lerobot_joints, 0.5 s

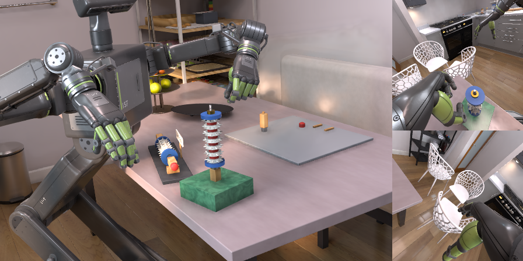R joints 92 111 -63 130 -95 84 -141, 299 -462 267, 0 0 -100, 94 -35 -1, 96, tips 15 -12 123, 21 106 124, 4 106 125, -13 107 122, -28 104 102. L joints 100 24 -84 89 121 -62 6, 426 -62 273, -39 -18 -90, -43 90 0, 21, tips 17 -22 107, 17 -72 108, 7 -43 74, -10 -40 66, -22 -39 59. Torso joints 331. Base. Camera 816 -1284 604, -35 89 -30, 93 35 -8
{"right_j1.pos": 92.0, "right_j2.pos": 111.4, "right_j3.pos": -62.6, "right_j4.pos": 129.6, "right_j5.pos": -94.8, "right_j6.pos": 84.2, "right_j7.pos": -141.5, "right_grip.pos": 100, "right_thumb_x.pos": 15.0, "right_thumb_y.pos": -12.0, "right_thumb_z.pos": 123.1, "right_index_x.pos": 21.1, "right_index_y.pos": 105.6, "right_index_z.pos": 124.2, "right_middle_x.pos": 4.0, "right_middle_y.pos": 106.3, "right_middle_z.pos": 125.3, "right_ring_x.pos": -12.5, "right_ring_y.pos": 106.7, "right_ring_z.pos": 121.6, "right_little_x.pos": -28.1, "right_little_y.pos": 104.4, "right_little_z.pos": 102.2, "left_j1.pos": 99.6, "left_j2.pos": 24.1, "left_j3.pos": -84.2, "left_j4.pos": 88.8, "left_j5.pos": 120.9, "left_j6.pos": -61.6, "left_j7.pos": 6.1, "left_grip.pos": 21, "left_thumb_x.pos": 16.9, "left_thumb_y.pos": -21.9, "left_thumb_z.pos": 106.6, "left_index_x.pos": 16.6, "left_index_y.pos": -71.8, "left_index_z.pos": 107.8, "left_middle_x.pos": 6.5, "left_middle_y.pos": -43.1, "left_middle_z.pos": 74.3, "left_ring_x.pos": -10.0, "left_ring_y.pos": -39.9, "left_ring_z.pos": 65.7, "left_little_x.pos": -21.8, "left_little_y.pos": -39.4, "left_little_z.pos": 58.9, "t1.pos": 331.3, "forward.pos": 0.0, "left.pos": 0.0, "turn_left.pos": 0.0}

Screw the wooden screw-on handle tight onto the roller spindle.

{"right_j1.pos": 91.9, "right_j2.pos": 111.4, "right_j3.pos": -62.6, "right_j4.pos": 129.6, "right_j5.pos": -94.7, "right_j6.pos": 84.2, "right_j7.pos": -141.5, "right_grip.pos": 100, "right_thumb_x.pos": 14.9, "right_thumb_y.pos": -12.0, "right_thumb_z.pos": 123.1, "right_index_x.pos": 21.1, "right_index_y.pos": 105.6, "right_index_z.pos": 124.2, "right_middle_x.pos": 3.9, "right_middle_y.pos": 106.3, "right_middle_z.pos": 125.3, "right_ring_x.pos": -12.6, "right_ring_y.pos": 106.7, "right_ring_z.pos": 121.6, "right_little_x.pos": -28.2, "right_little_y.pos": 104.3, "right_little_z.pos": 102.2, "left_j1.pos": 99.3, "left_j2.pos": 23.8, "left_j3.pos": -83.7, "left_j4.pos": 86.5, "left_j5.pos": 121.3, "left_j6.pos": -63.0, "left_j7.pos": 4.4, "left_grip.pos": 28, "left_thumb_x.pos": 17.9, "left_thumb_y.pos": -16.9, "left_thumb_z.pos": 114.6, "left_index_x.pos": 15.6, "left_index_y.pos": -79.8, "left_index_z.pos": 117.8, "left_middle_x.pos": 6.6, "left_middle_y.pos": -43.1, "left_middle_z.pos": 74.1, "left_ring_x.pos": -10.0, "left_ring_y.pos": -40.1, "left_ring_z.pos": 65.3, "left_little_x.pos": -20.8, "left_little_y.pos": -38.6, "left_little_z.pos": 59.7, "t1.pos": 331.3, "forward.pos": 0.0, "left.pos": 0.0, "turn_left.pos": 0.0}
